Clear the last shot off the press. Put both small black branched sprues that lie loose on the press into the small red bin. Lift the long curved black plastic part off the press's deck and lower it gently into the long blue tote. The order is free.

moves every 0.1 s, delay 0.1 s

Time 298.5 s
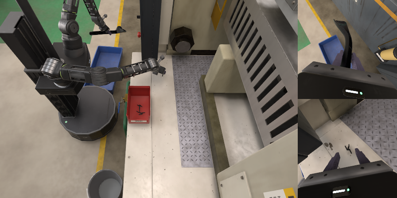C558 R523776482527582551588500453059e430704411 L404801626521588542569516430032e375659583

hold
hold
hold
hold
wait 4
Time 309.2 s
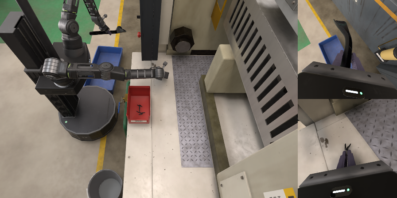C558 R528790486517578561596500472005e433724437 L404801626521588542569516430032e375659583

hold
R499497499
R499490497e502492484
R498480493e503485469
R496472487
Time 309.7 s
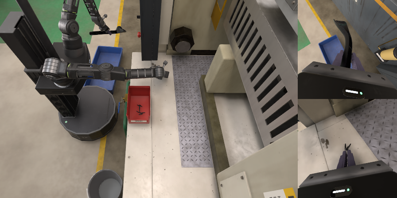C558 R528786484517578560596500472005e433721431 L404801626521588541569516430032e375659583

R495466487
R495471489
R496479492
R497488496
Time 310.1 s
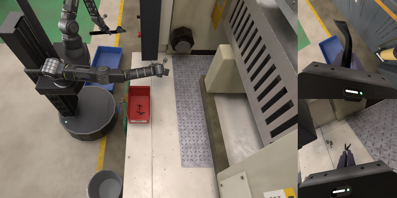C558 R527775480517578560596500472005e433714421 L404801626521588542569516430032e375659583

hold
hold
hold
hold
hold
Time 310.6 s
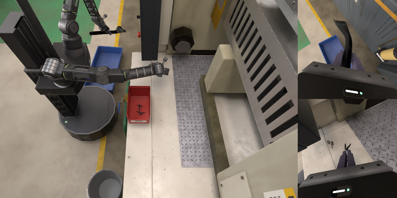C558 R527773480517578561596500473005e433713420 L404801626521588542569516430032e375659583

hold
hold
hold
hold
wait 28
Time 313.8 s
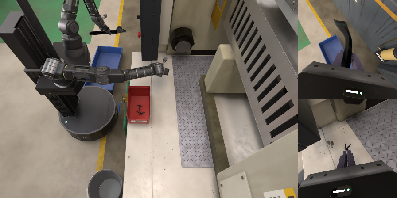C558 R527773480517578561596500473005e433713420 L404801626521588542569516430032e375659583

hold
hold
hold
hold
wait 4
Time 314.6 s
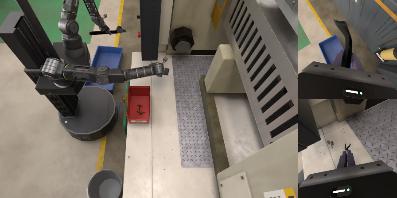C558 R527773480517578561596500473005e433713420 L404801626521588542569516430032e375659583

hold
hold
hold
hold
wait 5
